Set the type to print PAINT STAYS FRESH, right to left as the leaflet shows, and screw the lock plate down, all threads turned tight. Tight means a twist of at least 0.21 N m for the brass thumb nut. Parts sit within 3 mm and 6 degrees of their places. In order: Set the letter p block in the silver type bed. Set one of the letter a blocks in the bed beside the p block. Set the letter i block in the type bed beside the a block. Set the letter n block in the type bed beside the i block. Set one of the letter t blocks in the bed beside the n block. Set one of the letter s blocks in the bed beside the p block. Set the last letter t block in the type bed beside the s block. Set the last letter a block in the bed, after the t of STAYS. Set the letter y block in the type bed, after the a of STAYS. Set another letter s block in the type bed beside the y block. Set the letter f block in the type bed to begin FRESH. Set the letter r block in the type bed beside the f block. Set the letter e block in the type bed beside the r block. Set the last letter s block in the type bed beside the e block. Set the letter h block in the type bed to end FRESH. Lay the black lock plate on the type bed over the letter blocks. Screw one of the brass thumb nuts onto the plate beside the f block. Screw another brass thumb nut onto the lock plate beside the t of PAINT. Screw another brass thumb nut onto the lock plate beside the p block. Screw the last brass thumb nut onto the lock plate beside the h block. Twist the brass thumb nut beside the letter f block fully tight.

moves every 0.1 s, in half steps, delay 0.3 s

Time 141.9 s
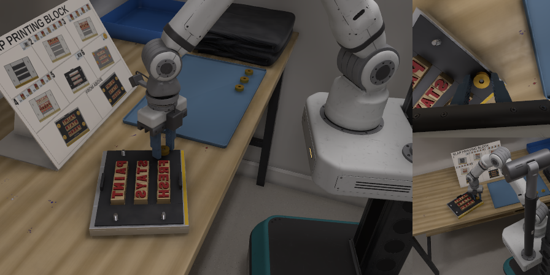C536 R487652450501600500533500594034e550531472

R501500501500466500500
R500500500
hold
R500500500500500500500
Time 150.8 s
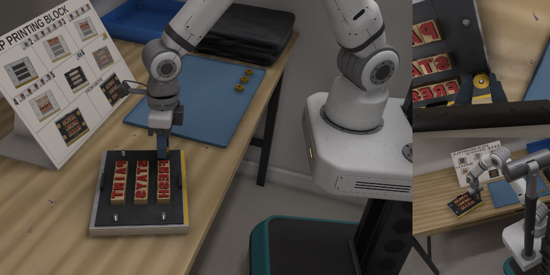C536 R487653450500600500530500595026e550531472

R500500500500622500500
R500500500500624500500
R500500500500624500500
R499500499500624500500
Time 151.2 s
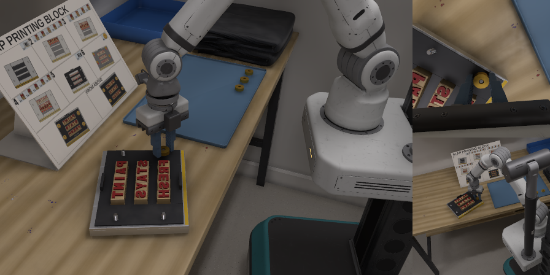C536 R487653450501600500592500539026e550531472

R499500499500622500500
R499500499500622500500
R499500499500624500500
R499500499500624500500
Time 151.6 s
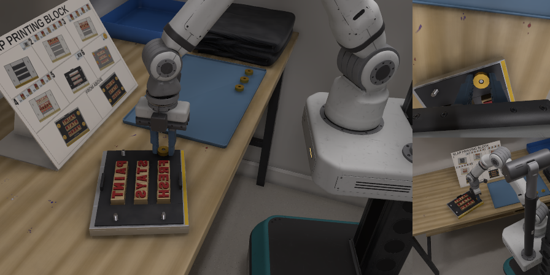C536 R487653450500600500593499464026e550531472

R499500499500624500500
R499500499500624500500
R499500499500622500500
R497500500500622500500
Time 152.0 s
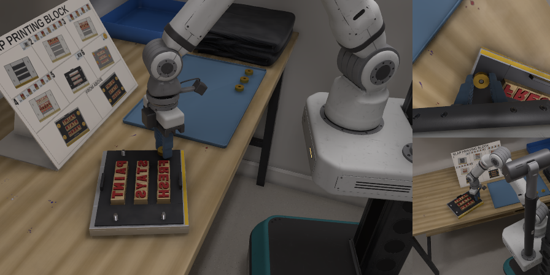C536 R487653450500600500532499405026e550531472

R497500500500624500500
R499500501500624500500
R499500501500624500500
R499500501500622500500
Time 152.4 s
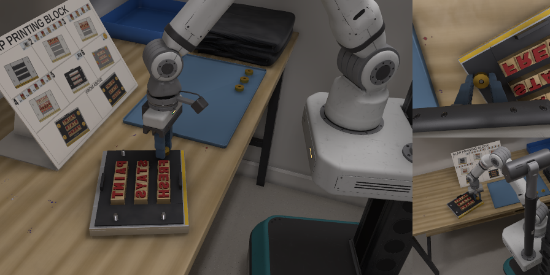C536 R487653450500600500438500421026e550531472

R499500501500622500500
R499500501500624500500
R499500501500624500500
R500500500500620500500
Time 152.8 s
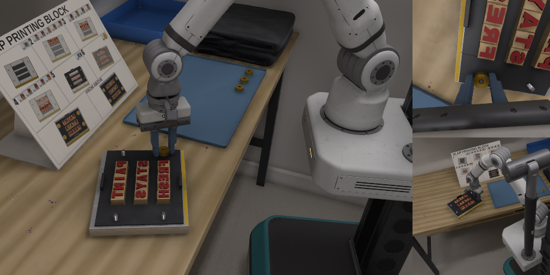C536 R487653450500600500401500486026e550531472

R500500500499602499500
R500500500499576499500
R500500500500544500500
hold
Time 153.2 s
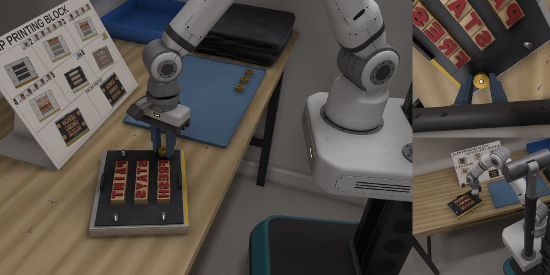C536 R487653450500600500425500566026e550531472

hold
hold
R500500500500500500510
R500500500500500500508
